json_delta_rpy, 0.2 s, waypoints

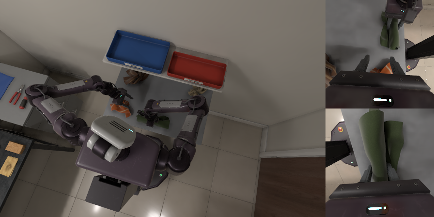R 305 -21 779, 0 0 -100, 100 -2 0, 42. L 371 165 872, -2 -57 -82, -100 2 1, 60. Base. Camera 66 -163 2041, 27 8 -96, 27 -96 0

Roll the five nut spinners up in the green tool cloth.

{"right": {"position": {"x": 6.0, "y": 0.0, "z": 2.1}, "rotation": {"roll": -0.2, "pitch": 0.1, "yaw": 0.1}, "grip": 0.60}, "left": {"position": {"x": 0.3, "y": -0.2, "z": -0.1}, "rotation": {"roll": 0.0, "pitch": 0.0, "yaw": 0.3}}, "base": {"forward": -0.6, "left": 0.0, "turn_left": 0.0}}
